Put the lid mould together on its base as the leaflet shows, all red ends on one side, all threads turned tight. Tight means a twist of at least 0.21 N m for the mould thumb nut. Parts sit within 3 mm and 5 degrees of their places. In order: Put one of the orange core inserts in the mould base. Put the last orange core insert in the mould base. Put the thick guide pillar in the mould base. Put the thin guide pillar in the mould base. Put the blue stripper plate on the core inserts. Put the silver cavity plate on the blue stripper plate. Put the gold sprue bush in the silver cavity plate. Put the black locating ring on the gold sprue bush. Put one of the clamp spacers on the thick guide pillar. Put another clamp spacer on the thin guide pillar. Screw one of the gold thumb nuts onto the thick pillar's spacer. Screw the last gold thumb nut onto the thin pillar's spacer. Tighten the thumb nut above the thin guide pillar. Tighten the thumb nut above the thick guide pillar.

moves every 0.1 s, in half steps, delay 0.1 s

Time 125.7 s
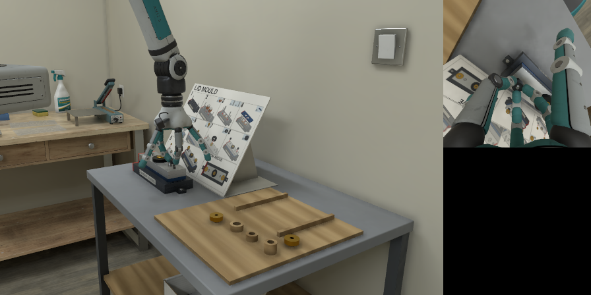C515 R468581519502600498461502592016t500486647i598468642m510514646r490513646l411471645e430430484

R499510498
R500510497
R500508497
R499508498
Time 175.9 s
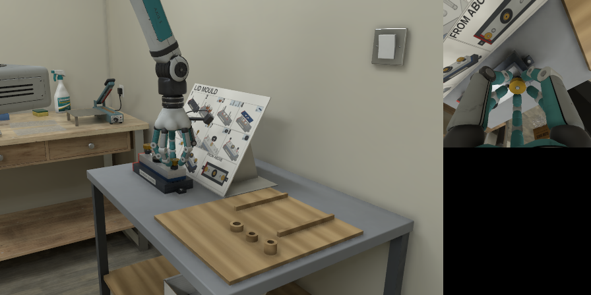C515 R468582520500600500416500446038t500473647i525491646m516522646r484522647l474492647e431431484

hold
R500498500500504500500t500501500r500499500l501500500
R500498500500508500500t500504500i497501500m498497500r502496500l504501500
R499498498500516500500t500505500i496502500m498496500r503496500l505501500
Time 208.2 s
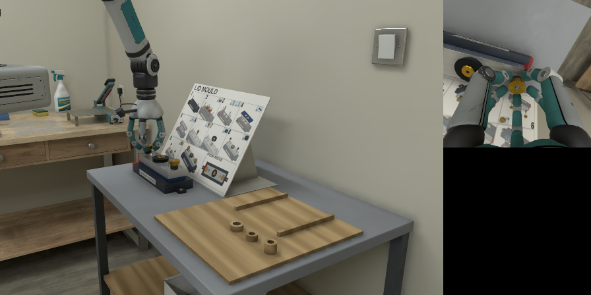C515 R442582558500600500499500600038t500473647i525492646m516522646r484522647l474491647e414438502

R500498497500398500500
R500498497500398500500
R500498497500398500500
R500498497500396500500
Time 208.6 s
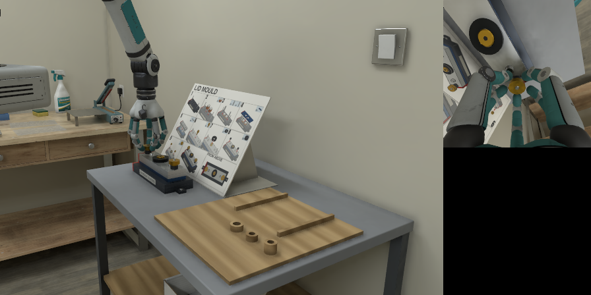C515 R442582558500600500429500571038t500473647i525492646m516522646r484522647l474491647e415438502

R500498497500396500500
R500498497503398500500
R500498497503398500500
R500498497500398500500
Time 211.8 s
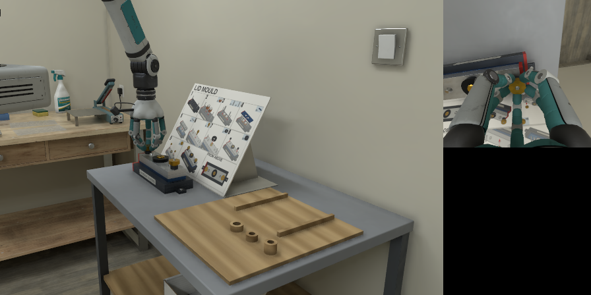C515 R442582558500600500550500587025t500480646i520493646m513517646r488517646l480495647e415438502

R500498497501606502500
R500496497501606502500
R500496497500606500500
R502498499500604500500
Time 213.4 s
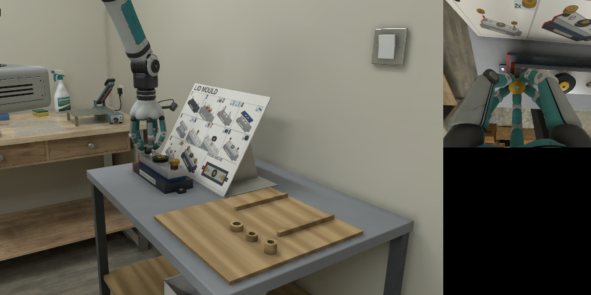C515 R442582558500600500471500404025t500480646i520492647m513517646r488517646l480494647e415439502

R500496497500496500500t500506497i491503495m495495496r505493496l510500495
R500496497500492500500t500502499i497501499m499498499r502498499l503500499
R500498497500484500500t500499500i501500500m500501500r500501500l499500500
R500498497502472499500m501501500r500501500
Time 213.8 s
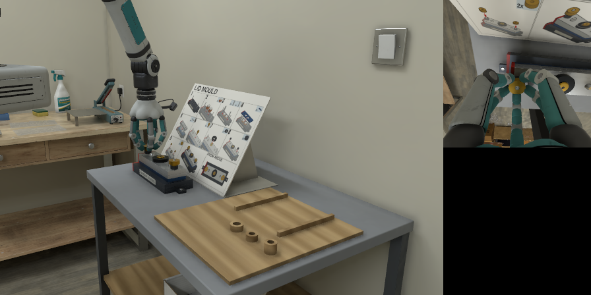C515 R442582558500600500475500403026t500479646i521493647m513517646r487517647l480493647e415439502

R500498497502442499500t500499500r500501500l499500500
R500498497501412502500i501499500m501501500r500501500
R500498497501398502500t500497500i503499500m502502500r499503500l497499500
R500498497500396500500t500496499i504498500m503503500r498503499l496499500
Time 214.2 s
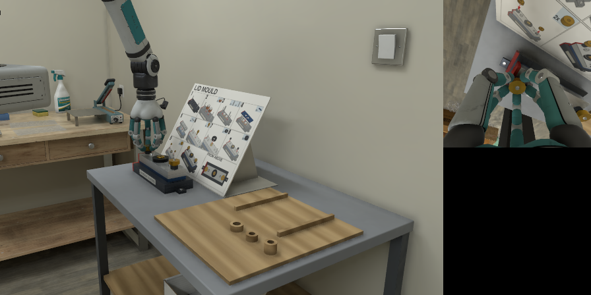C515 R442582558500600500515500401030t500477647i522492647m513519646r486518647l478493647e415438502

R500498497500396500500i503499500
R500498497500396500500t500498500m501501500r499502500
R500498497500396500500
R500498497501396502500m500500501
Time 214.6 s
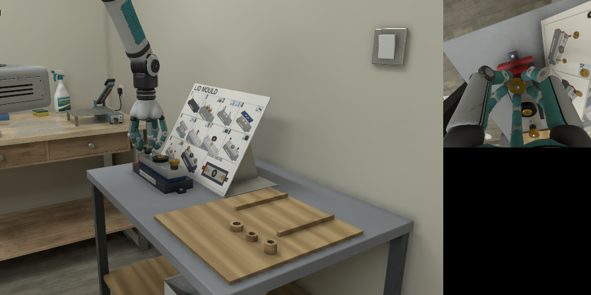C515 R442582558500600500580500440037t500473646i525491647m516521646r484521646l475492647e415439502

R500498497501396502500l500499499
R502498499502396499500i500501500
R502498499502396499500
R500498497500396500500
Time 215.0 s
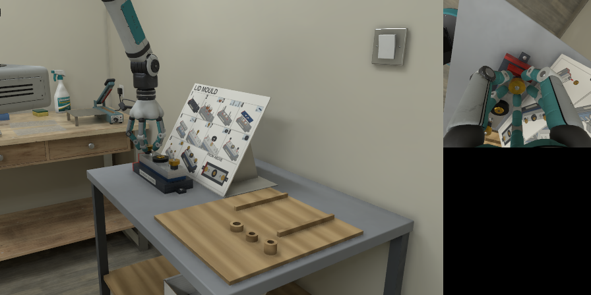C515 R442582559500600500597500524038t500473646i525491647m516521647r484522647l475492646e415438502

R500498497500398500500
R500498497501398502500
R500498497501396502500
R500498497500396500500
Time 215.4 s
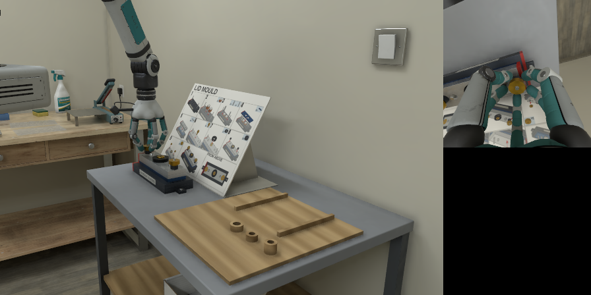C515 R442582558499600500553500585038t500473646i525492647m516521647r484522647l475491646e415438502

R500498497500396500500
R500498497500396500500
R500498497502396499500
R500498497502396499500
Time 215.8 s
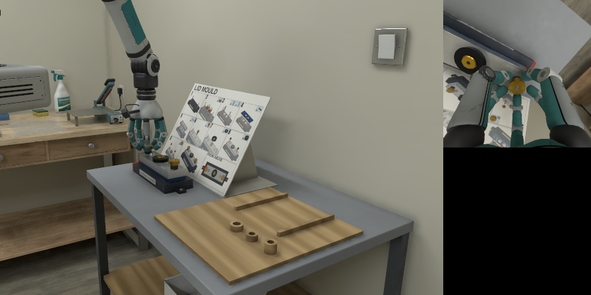C515 R442582558499600500487500599038t500473646i525492647m516521647r484522647l475491646e415439502

R500498497500396500500
R500498497500396500500
R500498497500396500500
R500498497500396500500
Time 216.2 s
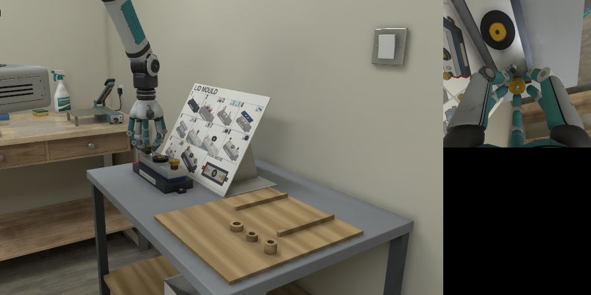C515 R442582558500600500421500562038t500473646i525492647m516521647r484522647l475491646e415438502

R500498497501398502500
R500498497501398502500
R500498497502396499500
R500498497502396499500
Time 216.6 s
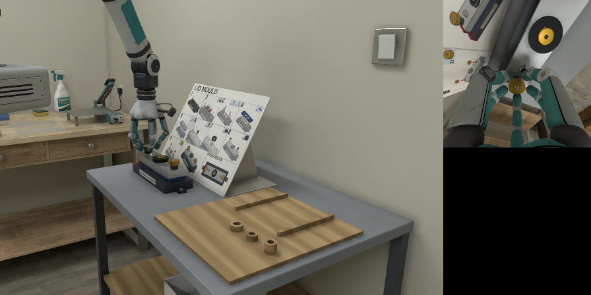C515 R442582558499600500402499479038t500473646i525492647m516521647r484522647l475491646e415439502

R500496497500416500500
R500498497500456500500
hold
R500498497
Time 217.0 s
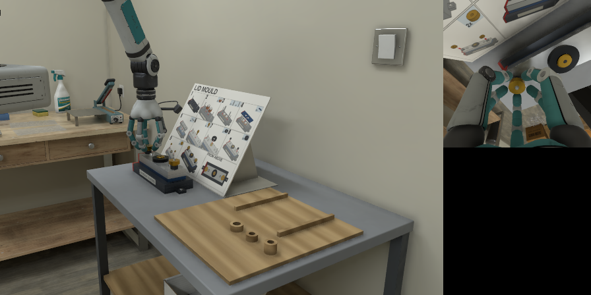C515 R442582558500600500423500436038t500473646i525492647m516521647r484522647l475491646e415438502

hold
Rt500503500i496501500m497497500r502497500l502501500
R500498497500504500500t500505500i495502500m496496500r503496500l504502500
R500498497500508500500i495502500m496496500r503496500
R502498499501512502500t500505500i494502499m496495499r503495499l504502500
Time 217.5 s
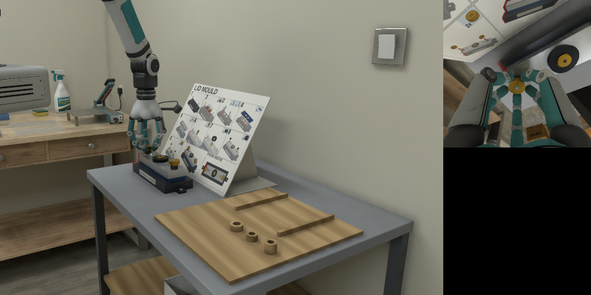C515 R442582558500600500422500437031t500477647i522493647m514519647r486519647l477492646e414438502

R500498497501520502500t500503500i499500499m497495499r503495499l504501500
R500498497500534500500t500499500i499500499m500499499r500499499l504501500
R500498497500554500500t500504498i493503497m496495497r504495497l505501498
R500500497500578500500t500513494i482507491m489486491r510486491l516504491
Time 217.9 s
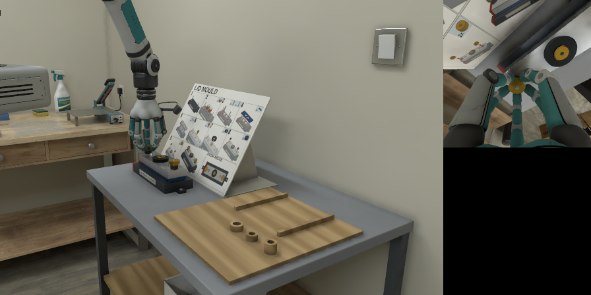C515 R442582558499600500411500455028t500477647i522492647m513517647r487518647l479494647e415438502

R500498497500596500500t500520489i473510483m483479483r516479484l524507484
R500498497500602500500t500521487i471511480m481476480r518476481l528507481
R500498497500604500500t500520488
R500496497498604501500m482477481l527505482
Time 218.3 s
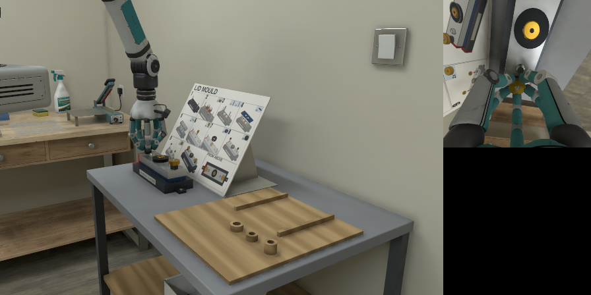C515 R442582558500600500403499524024t500480646i519493646m512515646r488516646l480495646e415438502

R500496497498604501500
R500498497500604500500
R500498497500604500500
R500496497500604500500
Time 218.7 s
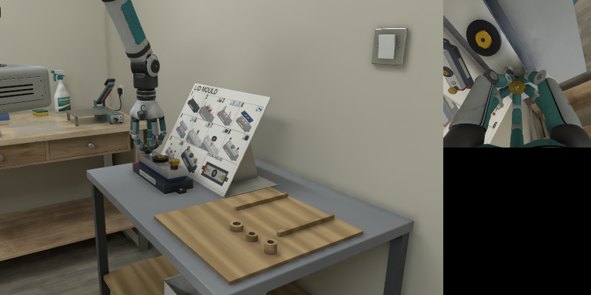C515 R442582558499600500440499580024t500480646i519493646m512515646r488516646l480495646e415438502

R500496497500604500500m481478481r518478482l528504482
R500498497500604500500
R500496497498604501500
R500496497498604501500
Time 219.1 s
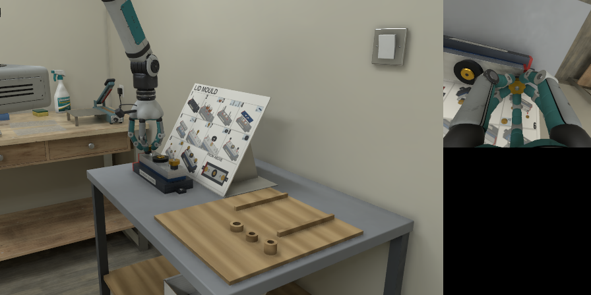C515 R442582558500600500523500597024t500480646i519493646m512516646r488516646l480495646e415438502

R500496497500604500500
R500496497500604500500
R500496497500604500500
R500496497500604500500
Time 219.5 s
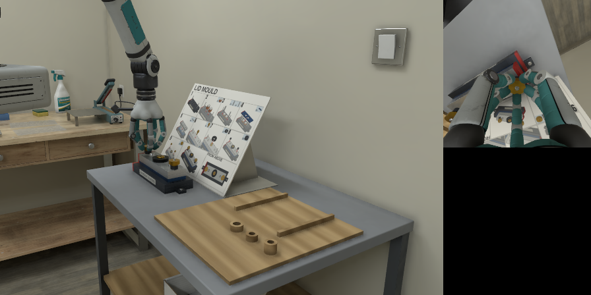C515 R442582558500600500579500561024t500480646i519493646m512516646r488516646l480495646e415438502

R500496497500604500500i472511481l528503482
R500496497498604501500
R500496497498598501500
R500496497500584500500
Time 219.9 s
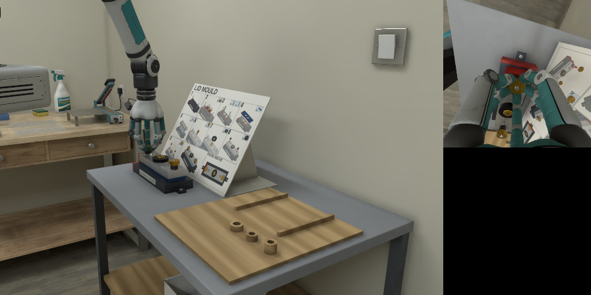C515 R442582558500600500598500479024t500480646i519493646m512515646r488516646l480495646e415439502

R500496497500574500500
R500496497500570500500
R500496497500570500500m478480481l529500482
R500496497500570500500
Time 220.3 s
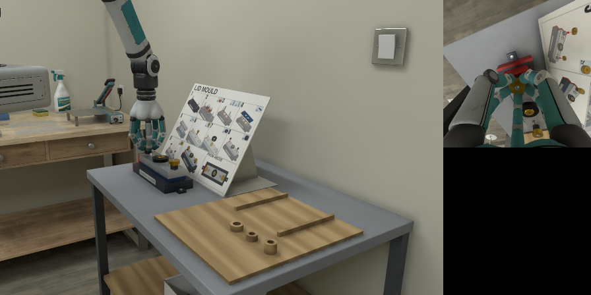C515 R442582558500600500572500431024t500480646i519493646m514514646r490517646l480497645e415439502

R500496497500570500500
R500496497500570500500i472513481m475482481r513477483l529497482
R502496499500562500500i473515481m474483481r511476484l529494482
R502496499500546500500i474516481m472484481l530492482
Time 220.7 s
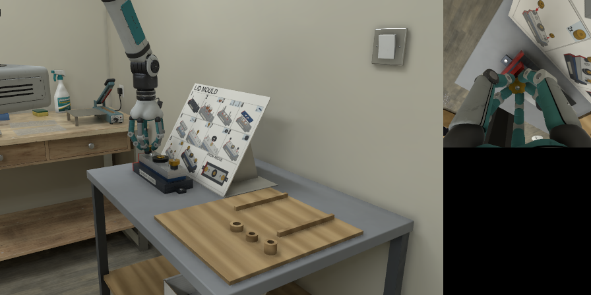C515 R442582558500600500530500405024t500480646i519491646m516512646r493518645l480499645e415439502

R500498497500496500500i474517481r509474484l530490482
Ri474518481m470485481r508474484
Rt501520488m470485480l531490481
hold
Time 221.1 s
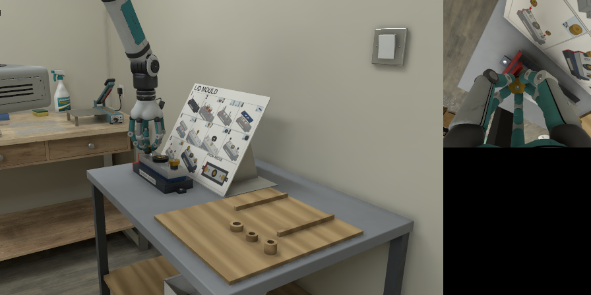C515 R442582558500600500529500404024t500480646i519494646m514513646r491517646l480497646e415439502

hold
Rt501518490i477510485m477483483r509478486l529498483
R499496496t500507497i490505495m491493495r504490495l509503495
Rt500499500i501499500m501499500r501499499l492512503
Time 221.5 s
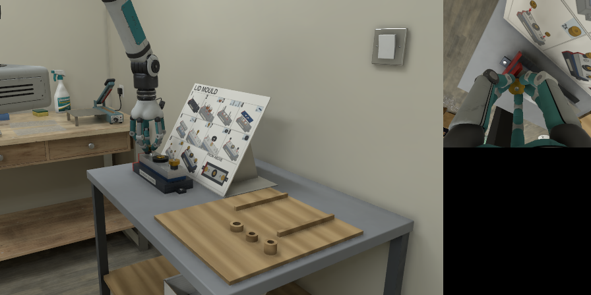C515 R443582559500600500528500404024t500480646i518496646m513514646r490519646l489482643e415439502

R498494494t500499500i502499500m501500500r501499499l491512503
R498492494t500498500i502499500m501500499l492511502
R499490496m500501499r500499499l496505500
R500480497t500498499i502499499m500501499r499501499l497503499
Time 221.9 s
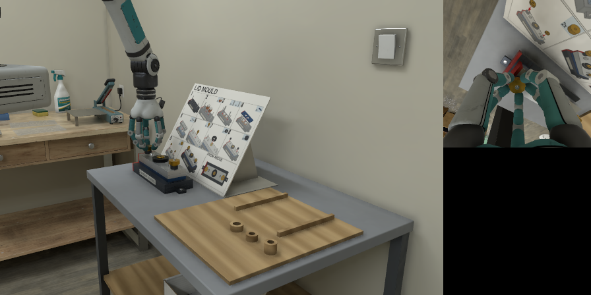C515 R442581558500600500527500404029t500477647i521494647m517515647r490520646l479492646e414438502

R500466497t500494500i506498500m502506500r495504500l493501500
R498448494t500490500i510496500m504510500r492507501l490498501
R496434488t500489500i511496500m505512500r491509501l489495501
R492424479t500489500i511496500m505512500r491509500l489494500
